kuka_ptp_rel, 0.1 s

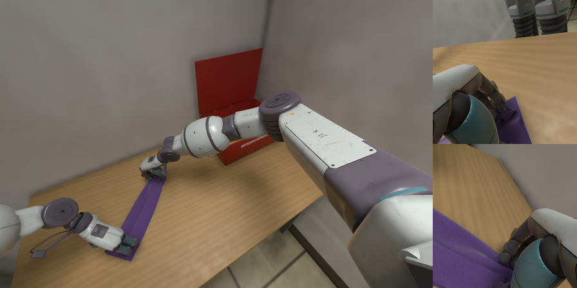R joints 86 13 -115 81 72 -23 12, 647 187 823, 2 3 -100, 39 92 4, 32, tips 22 31 152, 30 82 154, 6 84 154. L joints 85 72 -120 115 112 -43 -91, 357 305 822, 1 1 -100, 35 94 1, 49, tips 21 -24 153, 30 -95 155, 6 -92 154. Torso joints 562. Base. Head -12 45. Camera 114 -17 1545, 69 -15 -71, -21 -98 0

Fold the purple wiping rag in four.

R: PTP_REL {A1 0.50, A2 -0.13, A3 0.01, A4 0.38, A5 0.10, A6 -1.04, A7 0.32}
R: GRIP(32.9)
L: PTP_REL {A1 0.13, A2 0.43, A3 0.27, A4 0.32, A5 0.35, A6 -0.30, A7 -0.27}
L: GRIP(45.6)
L: SET_thumb({thumb_x 0.0, thumb_y -3.5, thumb_z -0.1})
L: SET_index({index_x 0.0, index_y 1.6, index_z 0.0})
L: SET_middle({middle_x 0.0, middle_y 2.0, middle_z -0.5})
